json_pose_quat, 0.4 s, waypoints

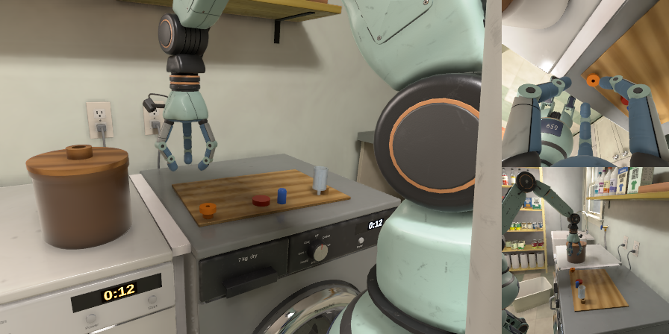R 453 -83 142, 0 0 -100, -22 -98 0, 49, tips 0 -33 147, 28 16 146, -28 16 146. Base. Camera -49 359 328, 58 -77 -28, -79 -61 2
{"arm": {"position": [0.453, -0.083, 0.142], "rotation": [0.000, 0.994, -0.110, -0.001], "gripper": 0.049, "thumb": [0.000, -0.033, 0.147], "index": [0.028, 0.016, 0.146], "middle": [-0.028, 0.016, 0.146]}, "base": [0.000, 0.000, 0.000]}

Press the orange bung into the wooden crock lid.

{"arm": {"position": [0.430, -0.112, 0.074], "rotation": [0.002, 0.994, -0.110, -0.002], "gripper": 0.050, "thumb": [0.000, -0.033, 0.146], "index": [0.028, 0.017, 0.146], "middle": [-0.029, 0.017, 0.146]}}
